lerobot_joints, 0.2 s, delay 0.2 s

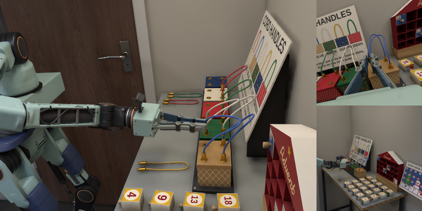R joints 74 93 61 120 -29 -53 116, 664 -118 155, 99 -2 -10, -2 -100 -2, 10. Torso joints 414. Base. Camera 726 -816 584, -22 86 -45, 98 19 -11
{"j1.pos": 73.8, "j2.pos": 93.2, "j3.pos": 60.8, "j4.pos": 119.7, "j5.pos": -29.1, "j6.pos": -52.6, "j7.pos": 115.9, "grip.pos": 7, "t1.pos": 414.4, "forward.pos": 0.0, "left.pos": 0.0, "turn_left.pos": 0.0}

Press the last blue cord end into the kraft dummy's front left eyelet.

{"j1.pos": 74.7, "j2.pos": 98.1, "j3.pos": 58.6, "j4.pos": 116.2, "j5.pos": -37.8, "j6.pos": -50.8, "j7.pos": 118.5, "grip.pos": 0, "t1.pos": 414.4, "forward.pos": 0.0, "left.pos": 0.2, "turn_left.pos": 0.0}
